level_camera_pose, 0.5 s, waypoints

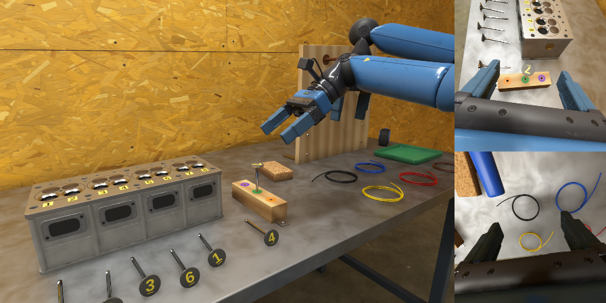R 349 128 797, -9 100 3, 89 7 46, 94. L 108 129 610, -78 58 -23, -28 0 96, 94. Camera 1159, -1 27 96, 100 3 0
R587532449491600503589507546094 L527532402422558477472500596094

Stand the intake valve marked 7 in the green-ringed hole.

L528530403422558476471501596094
